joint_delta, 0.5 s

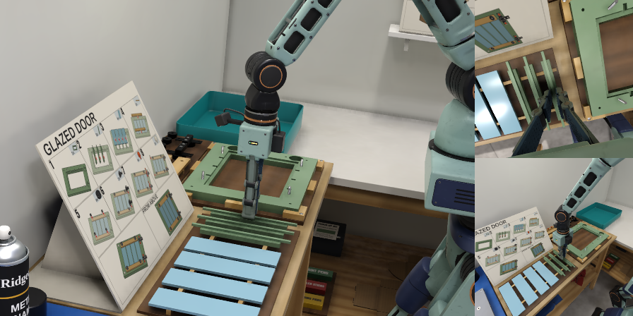R joints -20 34 5 114 -5 32 29, 436 179 892, 1 0 -100, 0 -100 0, 13. Torso joints 393. Base. Camera 198 1592 1534, 18 -92 -35, -97 -22 9

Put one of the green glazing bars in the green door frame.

R501507500501498492496493
